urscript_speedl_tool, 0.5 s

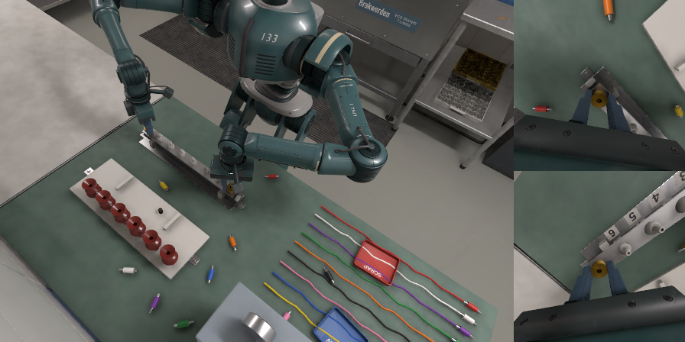R -283 764 679, 0 100 0, 45 0 -89, 27. L -6 764 467, 0 100 0, -100 0 5, 27. Base. Camera 834, 7 82 57, 100 -9 0

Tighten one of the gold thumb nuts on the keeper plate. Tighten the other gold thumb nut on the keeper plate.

speedl(in_tool([0.000, 0.000, 0.001, 0.01, 0.00, 2.09]), a=5) # right
rq_move(255) # right
speedl(in_tool([0.000, 0.000, 0.000, -0.01, 0.00, 2.08]), a=5) # left
rq_move(255) # left
set_base([0.000, 0.000, 0.000])
